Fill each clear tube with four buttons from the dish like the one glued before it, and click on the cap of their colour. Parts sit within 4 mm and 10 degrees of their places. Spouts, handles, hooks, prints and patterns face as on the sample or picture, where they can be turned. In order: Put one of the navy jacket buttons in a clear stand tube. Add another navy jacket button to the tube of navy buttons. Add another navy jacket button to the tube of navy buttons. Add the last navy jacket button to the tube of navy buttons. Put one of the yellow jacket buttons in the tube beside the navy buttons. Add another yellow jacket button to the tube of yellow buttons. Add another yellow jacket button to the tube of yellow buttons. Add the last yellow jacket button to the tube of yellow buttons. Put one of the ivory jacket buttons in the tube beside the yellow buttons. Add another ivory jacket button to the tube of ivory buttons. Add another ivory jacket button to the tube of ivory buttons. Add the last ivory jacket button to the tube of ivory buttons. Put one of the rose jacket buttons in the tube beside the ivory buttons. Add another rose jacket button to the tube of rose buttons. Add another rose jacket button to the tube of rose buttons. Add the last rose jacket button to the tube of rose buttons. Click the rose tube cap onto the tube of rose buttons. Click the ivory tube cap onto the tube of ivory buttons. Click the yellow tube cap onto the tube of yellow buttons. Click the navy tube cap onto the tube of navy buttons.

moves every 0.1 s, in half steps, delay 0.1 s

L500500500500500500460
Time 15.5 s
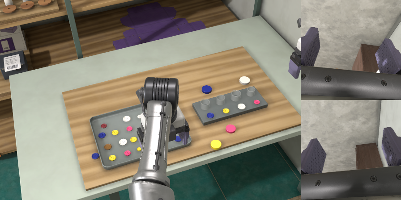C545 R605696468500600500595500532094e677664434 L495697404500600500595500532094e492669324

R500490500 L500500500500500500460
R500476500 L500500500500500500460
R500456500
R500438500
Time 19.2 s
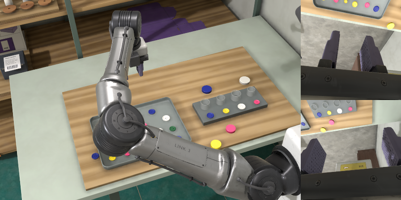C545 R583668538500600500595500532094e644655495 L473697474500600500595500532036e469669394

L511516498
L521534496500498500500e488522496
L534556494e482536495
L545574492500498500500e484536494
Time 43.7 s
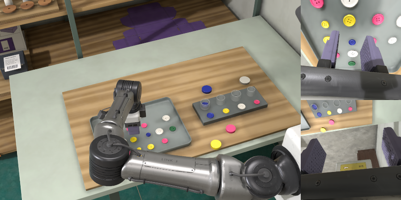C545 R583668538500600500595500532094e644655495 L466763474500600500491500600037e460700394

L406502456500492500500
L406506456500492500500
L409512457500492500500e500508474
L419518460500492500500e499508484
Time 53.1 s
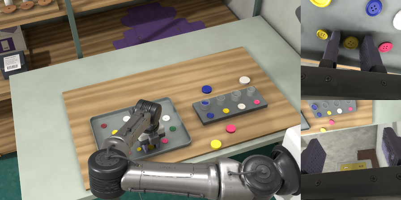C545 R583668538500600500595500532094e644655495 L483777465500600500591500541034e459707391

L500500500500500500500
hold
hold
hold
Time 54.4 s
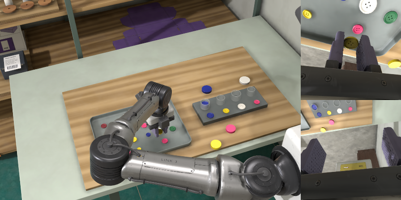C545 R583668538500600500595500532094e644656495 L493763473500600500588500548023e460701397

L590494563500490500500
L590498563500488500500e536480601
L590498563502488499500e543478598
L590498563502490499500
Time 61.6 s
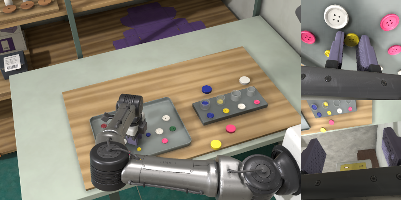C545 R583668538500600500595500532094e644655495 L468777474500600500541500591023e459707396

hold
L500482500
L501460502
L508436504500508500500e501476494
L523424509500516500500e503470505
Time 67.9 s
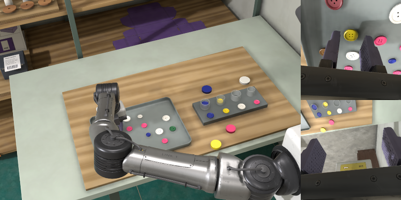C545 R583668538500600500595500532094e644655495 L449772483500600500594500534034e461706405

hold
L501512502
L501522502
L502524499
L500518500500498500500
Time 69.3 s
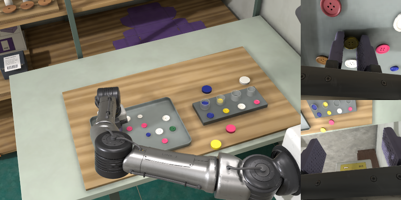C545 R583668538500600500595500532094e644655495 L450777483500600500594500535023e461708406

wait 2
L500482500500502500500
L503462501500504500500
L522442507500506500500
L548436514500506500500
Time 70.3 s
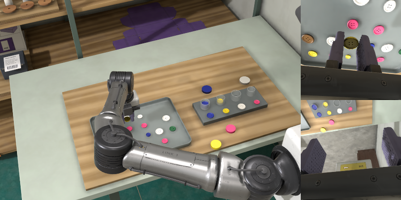C545 R583668538500600500595500532094e644655495 L465762488500600500596500529023e462702407

L604498530499508498500
L604498530499508498500
L604500530500508500500e523488557
L602498531500508500500e527486559
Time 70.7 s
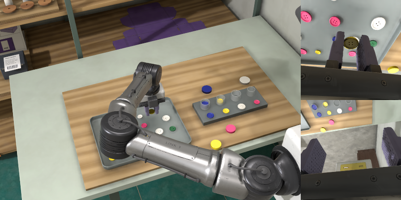C545 R583668538500600500595500532094e644655495 L487761495500600500597500523023e465700417

L603498533500508500500e531488561
L605500531502506499500e535494563
L604498530502506499500e540490565
L601498529499508498500
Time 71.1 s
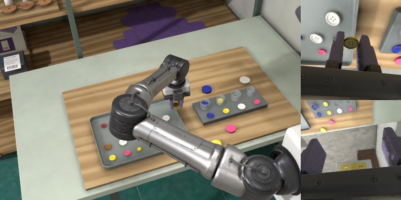C545 R583668538500600500595500532094e644655495 L507761501499600500598501518023e472697431

L602498531499508498500
L602500531500508500500
L601502529500508500500e556496563
L593506528500508500500e557496558
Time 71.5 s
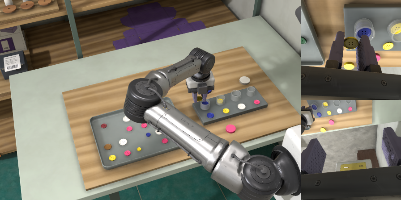C545 R583668538500600500595500532094e644655495 L532761508500600500599500512023e483696446

L575510522502506499500
L554516517502504499500
L532518508
L515518504
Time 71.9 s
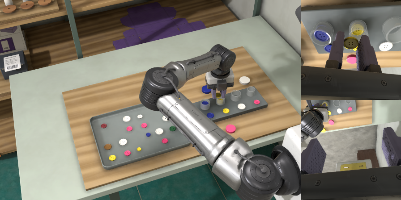C545 R583668538500600500595500532094e644655495 L549763513500600500600500507023e493697456

L504514502
L500508500
L499504498
hold
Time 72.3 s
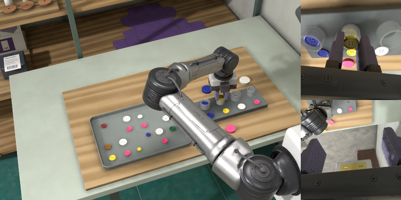C545 R583668538500600500595500532094e644655495 L551766514500600500600500507023e495699458

hold
hold
hold
L501500502
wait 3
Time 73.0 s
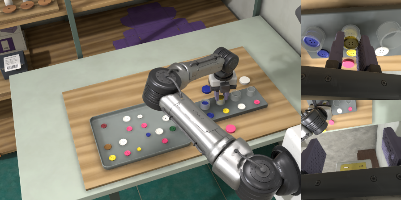C545 R583668538500600500595500532094e644655495 L551766514500600500600500507023e495699458

L500500500500500500511
hold
hold
hold
hold
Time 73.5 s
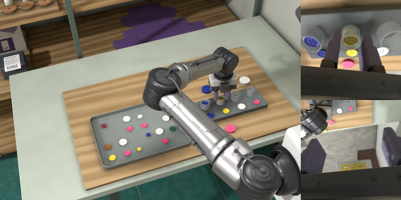C545 R583668538500600500595500532094e644655495 L551766514500600500600500507034e495699458

hold
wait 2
L491488494
L480478487
L452478474
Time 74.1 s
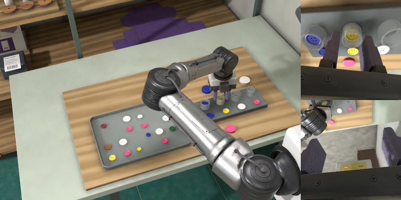C545 R583668538500600500595500532094e644655495 L550765513500600500600500507034e494698457

L430486460500498500500e446486447
L415494451e437490434
L411498449e438494428
L410500447498498501500
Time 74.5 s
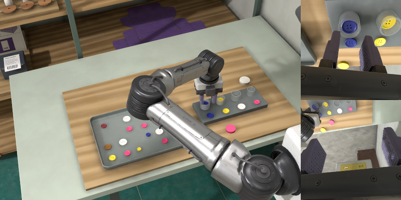C545 R583668538500600500595500532094e644655495 L537762506500600501600500508034e483696446

L411500449
L411502449
L408504448500498500500
L410502447e460504414
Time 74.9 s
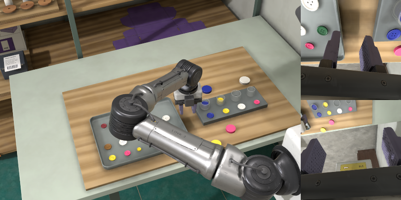C545 R583668538500600500595500532094e644655495 L515762493500600500600500509034e471697429

L410502447
L411502449498498501500
L409502450
L409502450500498500500
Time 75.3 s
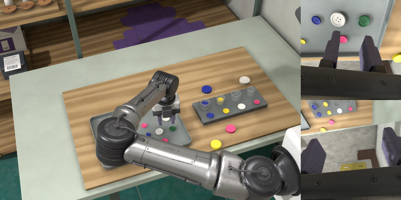C545 R583668538500600500595500532094e644656495 L495762481500600500599500510034e463699410

L410502447500498500500e484510417
L410502447
L411502449500498500500
L411504449
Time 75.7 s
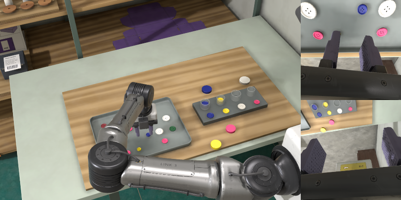C545 R583668538500600500595500532094e644655495 L478763471500600500599500511034e459702393

L411504449498498501500
L415510451
L423518455500498500500
L441528465
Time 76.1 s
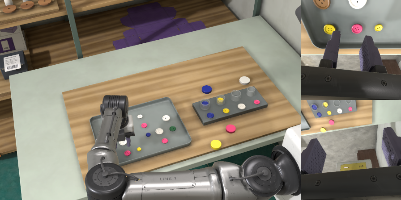C545 R583668538500600500595500532094e644655495 L456765459501600500599500513034e459707379

L458534477
L479532490
L493524497
L500514500
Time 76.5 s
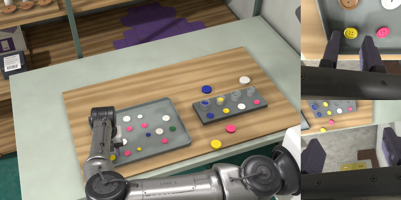C545 R583668538500600500595500532094e644655495 L449771454501600500599499513034e459710375

hold
hold
hold
L501510502
L501522502
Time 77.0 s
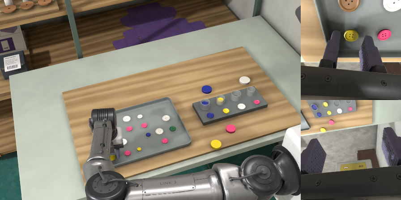C545 R583668538500600500595500532094e644655495 L449772454500600500599500513034e459710375

L500524500500498500500
L500518500
hold
L500502500
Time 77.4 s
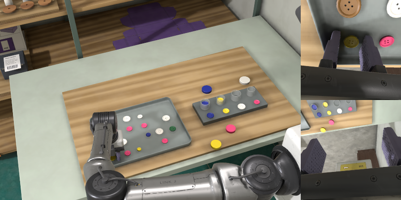C545 R583668538500600500595500532094e644655495 L449776454500600500599500514034e459710376

L500500500501500502466
hold
hold
hold
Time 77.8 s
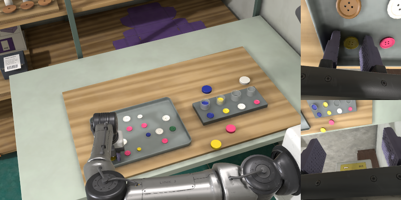C545 R583668538500600500595500532094e644655495 L449777454500600500599500514034e459711376

hold
hold
hold
hold
L500482500
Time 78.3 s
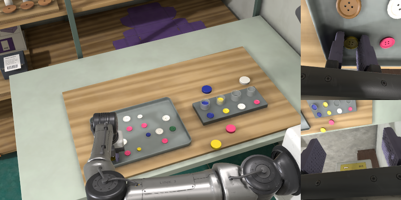C545 R583668538500600500595500532094e644655495 L449777454500600500599500514023e459711376

L504462502
L522444512499498498500e502486506
L544436526499496498500e500478514
L568446541500496500500
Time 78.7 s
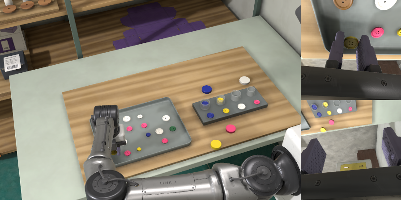C545 R583668537500600500595500532094e644655495 L452768456500600500599500515023e459709375

L585468549500496500500
L592486552500496500500
L593494554500496500500
L593498554e505478573
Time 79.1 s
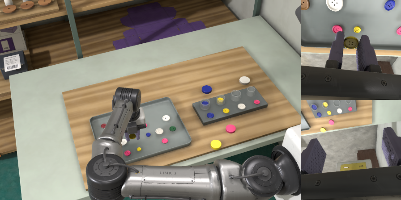C545 R583668538500600500595500532094e644655495 L470761467499600500598501518023e459705385

L594498555499496498500e510476580
L594498555e515476584
L595500553500496500500
L593498554502496499500
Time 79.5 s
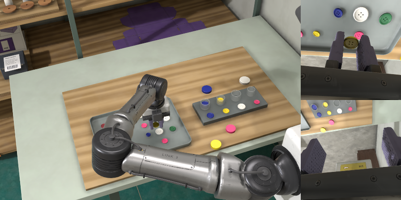C545 R583668538500600500595500532094e644655495 L491761479500600499598500521023e461700402

L593500554
L593498554500498500500e535484589
L593498554500496500500e542482589
L594498555502496499500e545490586
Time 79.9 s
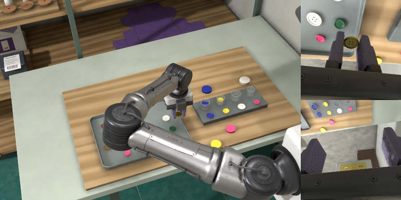C545 R583668538500600500595500532094e644655495 L511761490500600500597501523023e467697421

L593498554502496499500e552492586
L593498554500496500500
L593500554500496500500
L589504551
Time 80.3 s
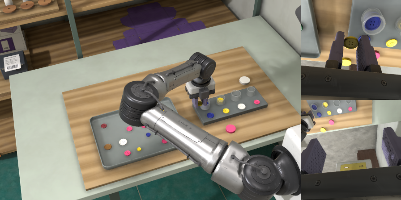C545 R583668538500600500595500532094e644655495 L531761502500600499596501526023e478695440

L582506549502496499500e563502566
L569512539e554502553
L550514529
L528516517
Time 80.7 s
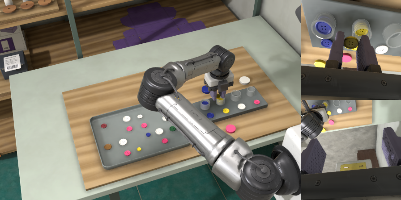C545 R583668538500600500595500532094e644655495 L548762512500600500596500529023e491696454

L513518508
L504514502
L500510500
hold
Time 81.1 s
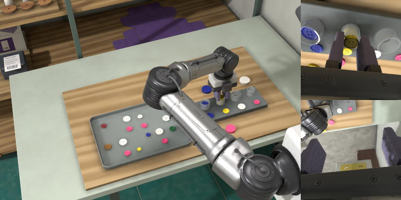C545 R583668538500600500595500532094e644655495 L551766514500600500596500529023e495698458

hold
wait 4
L499500498500500500511
hold
L500500500
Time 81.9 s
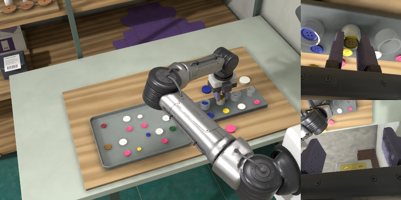C545 R583668538500600500595500532094e644655495 L551766514500600500596500529023e495698458

hold
hold
hold
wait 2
L489488498500502500505
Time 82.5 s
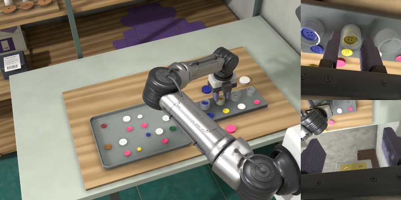C545 R583668538500600500595500532094e644655495 L551766513500600500596500529034e495698458

L473478492500506500500
L441478484500510500500
L414488478500512500500
L397496472500514500500e440498439
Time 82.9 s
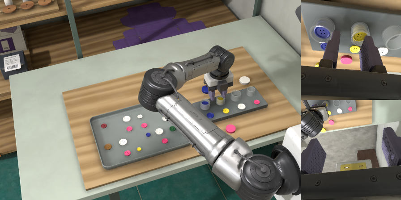C545 R583668538500600500595500532094e644655495 L547763512500600500597500525034e490697454

L394500470498514501500e443500435
L395504471498514501500e447504434
L395506471500514500500e451506434
L396510473500514500500
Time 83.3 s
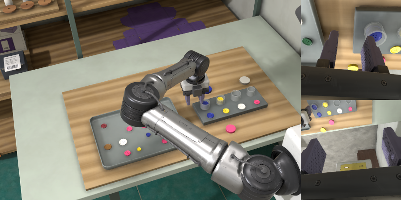C545 R583668538500600500595500532094e644655495 L525762506500600500599500516039e477697440

L401518474500514500500
L424530479500512500500
L448538486500508500500
L474536493
